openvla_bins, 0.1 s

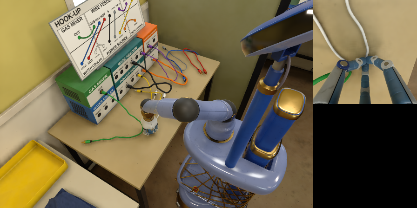R -37 162 1300, 2 61 80, 40 72 -56, 0, tips 0 -4 144, 7 6 147, -7 5 147. Base. Camera 1911, -4 -64 -76

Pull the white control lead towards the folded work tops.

128 132 125 128 128 128 0 128 128 128 128 128 128 128 128 128 128 128 128
